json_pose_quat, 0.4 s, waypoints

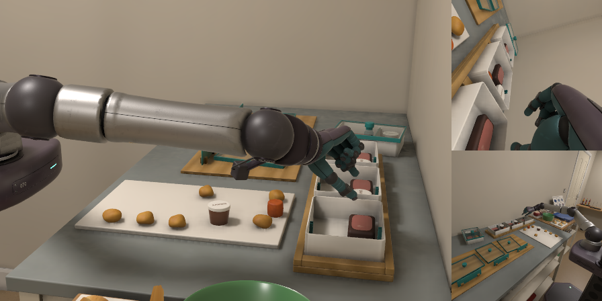R 792 -39 963, 64 26 -72, 1 94 35, 28, tips 15 16 125, 15 76 126, 7 44 74, -10 40 66, -22 39 60. Base. Camera 800 -1045 1322, -21 93 -30, 97 22 0
{"arm": {"position": [0.792, -0.039, 0.963], "rotation": [0.337, 0.063, 0.925, 0.164], "gripper": 0.028, "thumb": [0.015, 0.016, 0.125], "index": [0.015, 0.076, 0.126], "middle": [0.007, 0.044, 0.074], "ring": [-0.010, 0.040, 0.066], "little": [-0.022, 0.039, 0.060]}, "base": [0.000, 0.000, 0.000]}

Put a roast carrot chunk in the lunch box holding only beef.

{"arm": {"position": [0.717, -0.004, 0.955], "rotation": [0.187, 0.034, 0.982, -0.014], "gripper": 0.025, "thumb": [0.015, 0.019, 0.125], "index": [0.015, 0.075, 0.125], "middle": [0.006, 0.044, 0.074], "ring": [-0.010, 0.040, 0.067], "little": [-0.021, 0.039, 0.060]}}
